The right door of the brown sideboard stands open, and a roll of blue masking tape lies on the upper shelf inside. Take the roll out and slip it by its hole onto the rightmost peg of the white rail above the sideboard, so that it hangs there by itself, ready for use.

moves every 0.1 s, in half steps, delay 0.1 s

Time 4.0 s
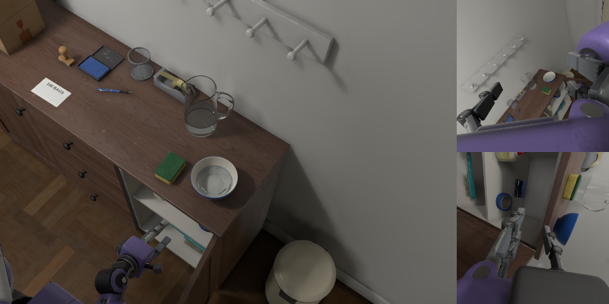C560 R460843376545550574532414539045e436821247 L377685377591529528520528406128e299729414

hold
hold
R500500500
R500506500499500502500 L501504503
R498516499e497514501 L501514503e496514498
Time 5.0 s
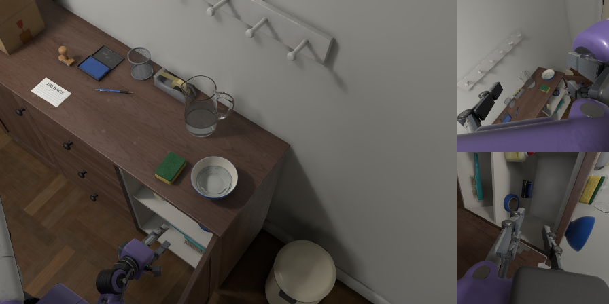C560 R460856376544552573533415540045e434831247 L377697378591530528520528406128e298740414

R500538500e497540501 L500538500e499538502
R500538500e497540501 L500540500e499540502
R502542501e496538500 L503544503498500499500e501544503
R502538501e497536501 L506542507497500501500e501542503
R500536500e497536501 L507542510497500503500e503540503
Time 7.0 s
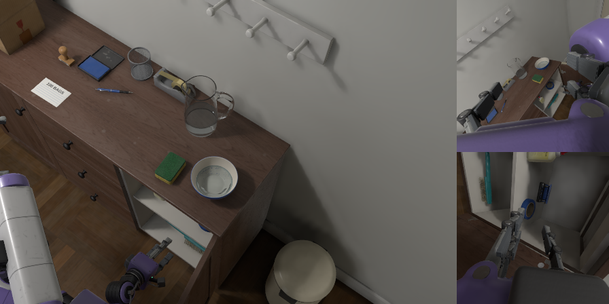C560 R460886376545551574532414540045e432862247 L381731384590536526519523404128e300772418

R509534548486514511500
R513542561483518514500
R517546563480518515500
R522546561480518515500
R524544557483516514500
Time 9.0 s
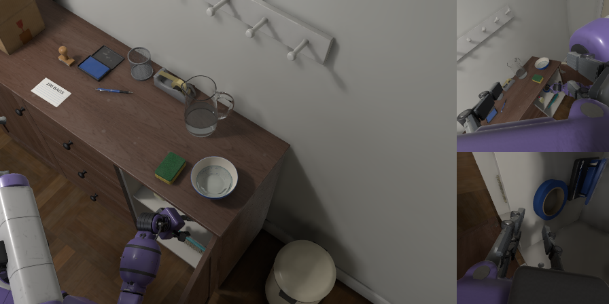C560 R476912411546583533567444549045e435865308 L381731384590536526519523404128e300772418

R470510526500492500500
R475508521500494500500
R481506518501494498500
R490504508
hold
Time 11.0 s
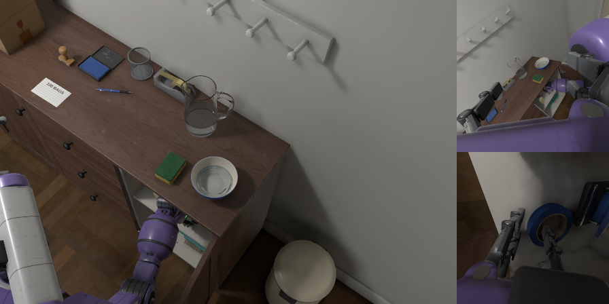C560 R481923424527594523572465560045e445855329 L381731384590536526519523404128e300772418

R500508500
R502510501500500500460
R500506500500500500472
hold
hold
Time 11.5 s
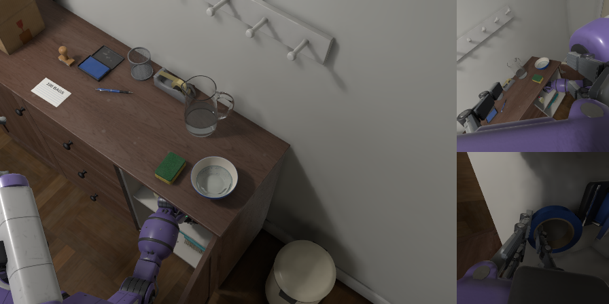C560 R481924424526594522572466560014e445855329 L381731384590536526519523404128e300772418

hold
hold
R497500497505500494500
R494494495510500487500
R491482491515500483500
R482470487516500481500
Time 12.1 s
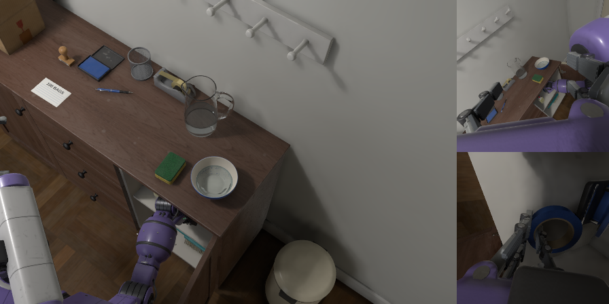C560 R480923423532591527570458558014e442858323 L382731384590536526519523404128e300772418

R460462468515500483500
R444452450515500483500
R444444436512502479500
R449436430510504478500
R454432428511506476500
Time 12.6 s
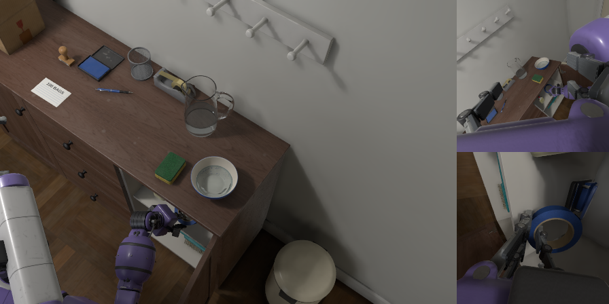C560 R468910411548579538561439551014e429867301 L382731384590536526518523404128e300772418

R456430429511506476500
R455426431511506476500
R454424432511506476500
R456420438512506479500
R460414444512506479500
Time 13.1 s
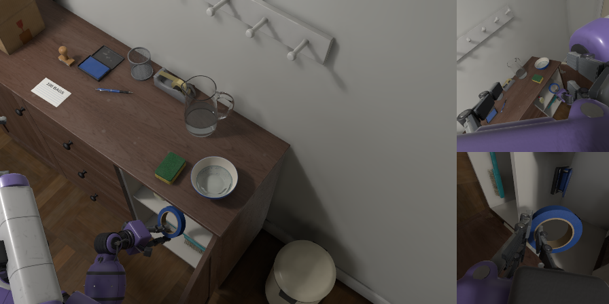C560 R455889391565562544548422540014e418868281 L382731384590536526518523404128e300772418

R465408451512506479500
R471402458513506482500
R481396469512504484500
R493392481509504485500
R505390494509506486500
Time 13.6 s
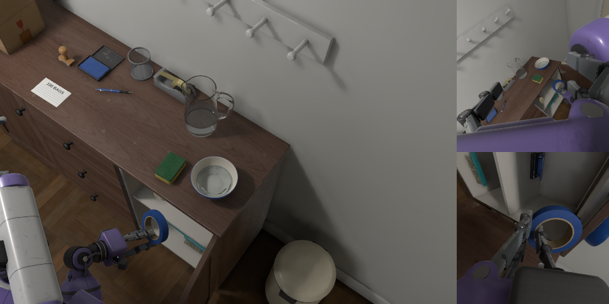C560 R447862380576545547535411529014e411866274 L381731384590536526519523404128e300772418

R514388502510506489500e493502549
R524390511509504491500e499500564
R532394517506504492500e499498574
R537398519505502494500e499494583
R543400522505502494500e503490589
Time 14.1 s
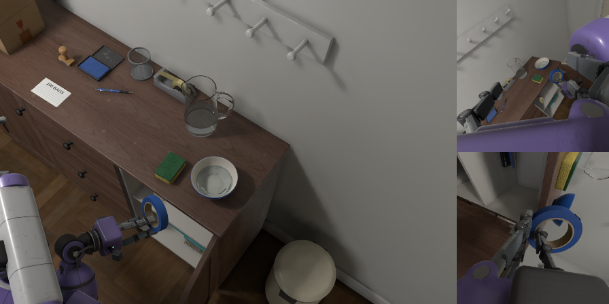C560 R453832382581536546529407521014e409866293 L382731384590536526519523404128e300772418

R546402525503502493500e506484596
R548404529503502493500e511478600
R551406528505500494500e538476604
R553408529504498495500e561470606
R556408531503498495500e557460601
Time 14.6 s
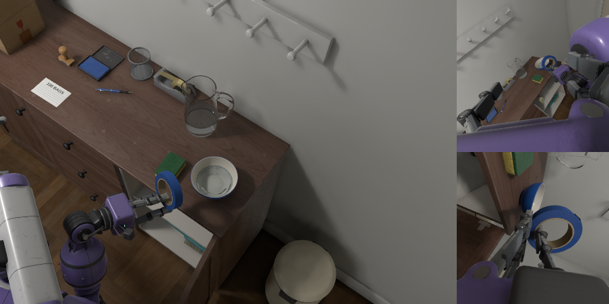C560 R467805389583530547524405518014e417859322 L381731384590536526519523404128e300772418

R557410533503496495500e541452596
R559412534504496495500e538450588
R561414535504496495500e544444582
R565418537503494497500e550442574
R566420537503492497500
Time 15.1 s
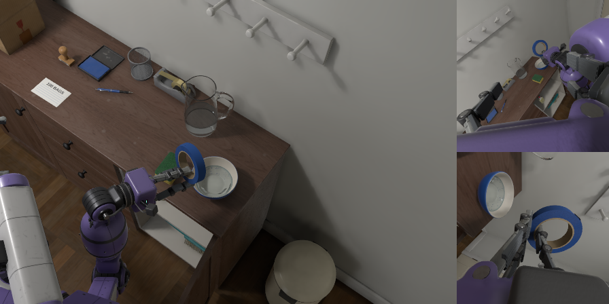C560 R484780399582527551521404516014e429843347 L382731384590536526519523404128e300772418

R566420537503492497500e542436561
R568422538503490497500e540434556
R571424537503490497500e551436548
R574426536503490497500
R574426536505490498500
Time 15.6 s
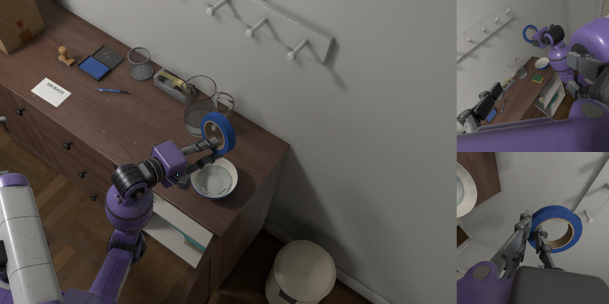C560 R503759409577524559519403516014e443824363 L381731384590536526519523404128e300772418

R574426534505490498500
R575428533505492498500
R573430532503492497500
R569432527503494497500
R562438522503496497500
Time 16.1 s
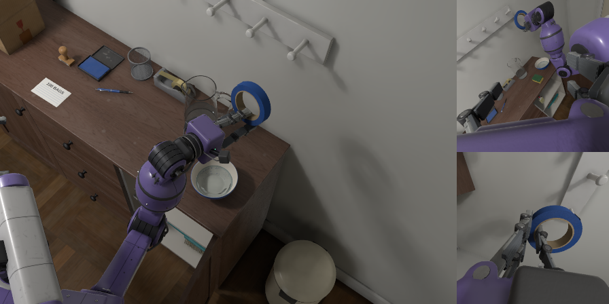C560 R523738419572522566516402514014e459804369 L382731384590536526519523404128e300772418

R555444519504496495500
R552450517
R546456515502498496500
R536464512
R522480506
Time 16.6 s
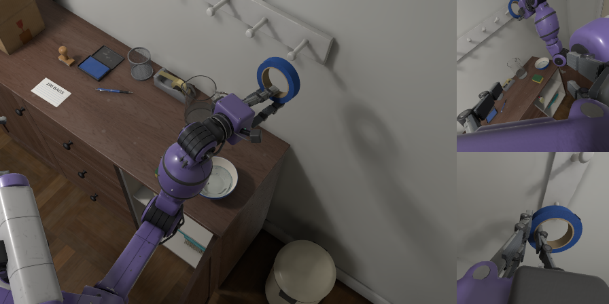C560 R537723423571519568513402513014e469790369 L382731384590536526519523404128e300772418

hold
R502502501
hold
hold
hold
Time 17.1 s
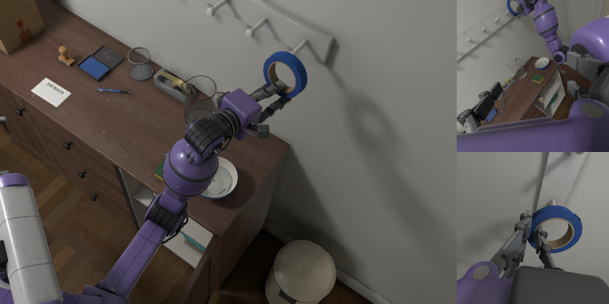C560 R539722424571518568513402512014e469790368 L382731384590536526519523404128e300772418

R508506517503492499500
R515510534505484498500
R520514542506478496500
R520514547505476494500
R523514550504484495500
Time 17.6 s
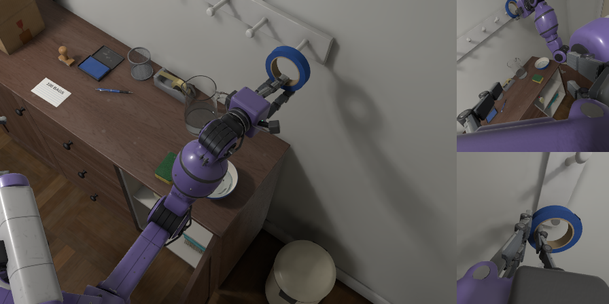C560 R543724433560514579509401511014e473791366 L382731384590536526519523404128e300772418

R529512551
R533510548
R529510542e504484502
R522512532
R516518523
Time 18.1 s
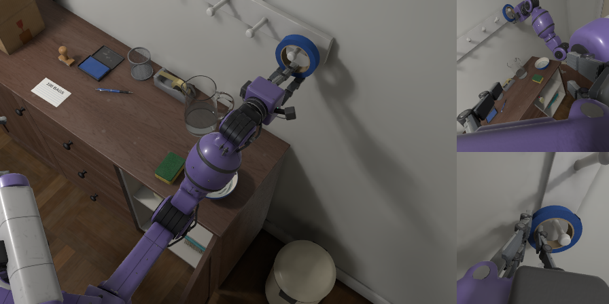C560 R551727444558513581508401510014e475788366 L382731384590536526519523404128e300772418

R508522512
R503520503
R500510500
hold
hold
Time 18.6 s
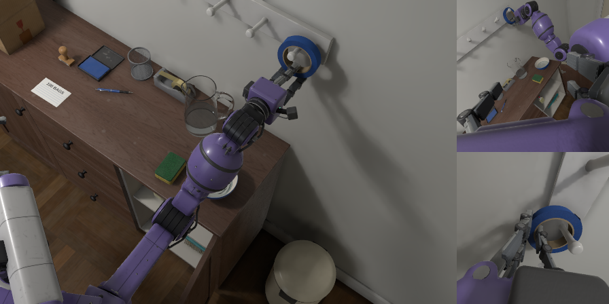C560 R552731447558512580508401510014e475790365 L381731384590536526519523404128e300772418

hold
R504502502500500500526
R503500499
R493500481499500502500
R476498462
R462498445e484530501
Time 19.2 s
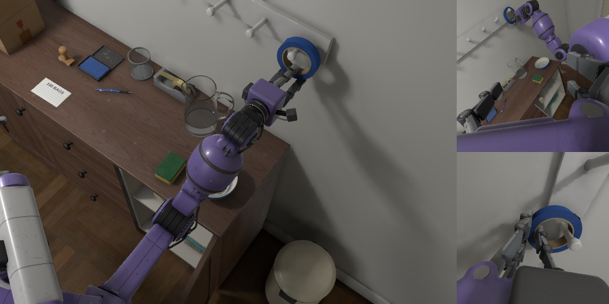C560 R550731442558513580508401510025e474792365 L382731384590536526519523404128e300772418

R453496434499502502540e479530503
R449500430496506505540e479526503
R449504430494510504540e480520504
R453506434494510504540e483518503
R457508440494508504540e486514502
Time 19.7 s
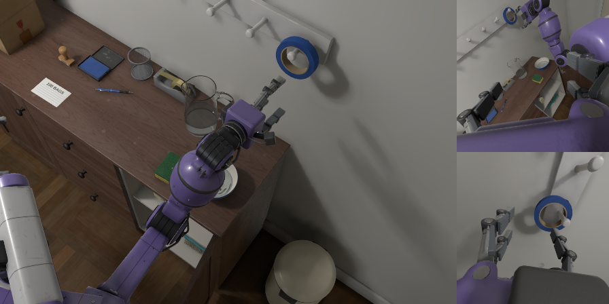C560 R537732424562517576511401513105e469800366 L381731384590536526519523404128e300772418

R462510449494508504523
R469510457496506505500
R480506476
R494502493497502501500
hold
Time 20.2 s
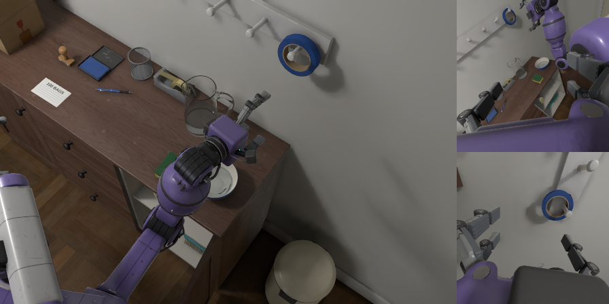C560 R530734414565521573514402515128e467802366 L381731384590536526519523404128e300772418

hold
hold
hold
hold
hold
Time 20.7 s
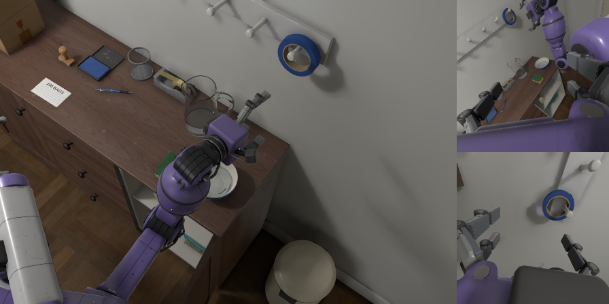C560 R530734414565521573514402516128e467802366 L381731384590536526519523404128e300772418

hold
hold
hold
hold
hold
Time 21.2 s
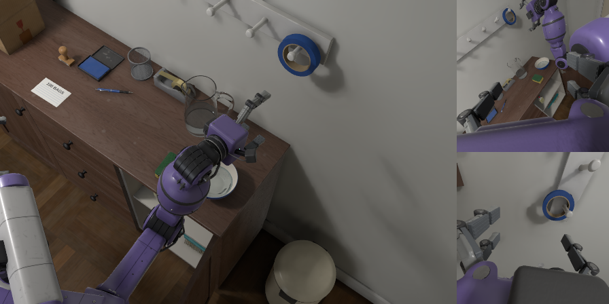C560 R530734414565521573514402516128e467802366 L381731384590536526519523404128e300772418

done
